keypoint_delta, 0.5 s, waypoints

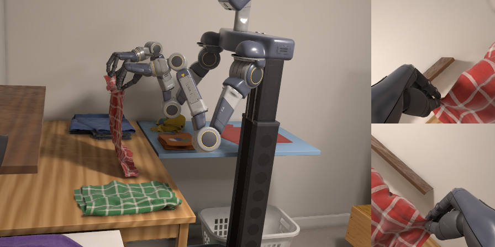R -292 309 1789, -45 84 -32, -68 -55 -49, 0, tips 16 38 125, 22 50 126, 4 50 125, -13 47 122, -28 49 110. L -218 309 1543, -55 84 2, 84 55 -3, 0, tips 13 -38 125, 21 -49 125, 2 -46 125, -12 -47 122, -27 -49 109. Base. Camera 1493, 2 27 96, 100 -9 0

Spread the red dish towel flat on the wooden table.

R453534481513509513511512513t504535482i497480491m501491495r500501500l500500500 L450535489522511496512510495t506465483i498520490m502507496r500499500l500499500 B499500500
